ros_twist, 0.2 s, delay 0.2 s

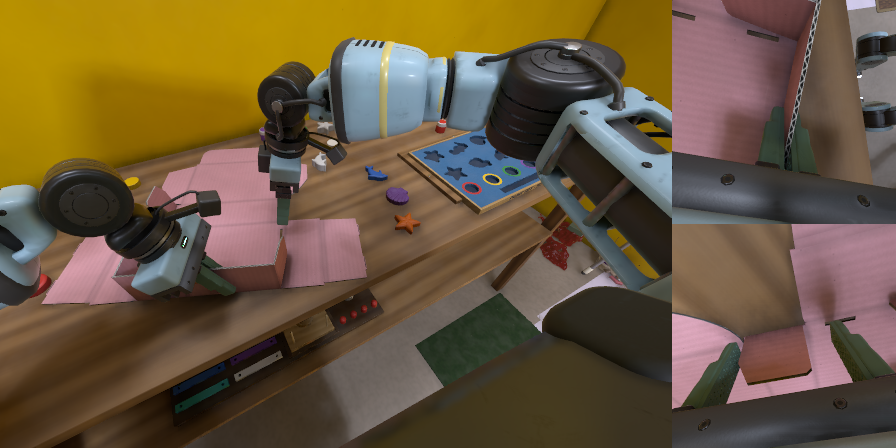R 617 -98 36, 7 16 -98, -95 32 -1, 85. L 482 36 25, -14 -38 -91, -95 32 1, 3. Base. Head -24 48. Camera 214 -32 405, 61 -27 -74, -41 -91 0

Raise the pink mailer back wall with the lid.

right_twist: {linear: {x: -0.034, y: 0.010, z: 0.051}, angular: {x: 0.00, y: 0.00, z: 0.00}}
right_gripper: {position: 0.085}
left_twist: {linear: {x: 0.000, y: 0.000, z: 0.000}, angular: {x: 0.00, y: 0.00, z: 0.00}}
left_gripper: {position: 0.000}
cmd_vel: {linear: {x: 0.000, y: 0.000}, angular: {z: 0.00}}
head: {pan: 0.00, tilt: 0.00}
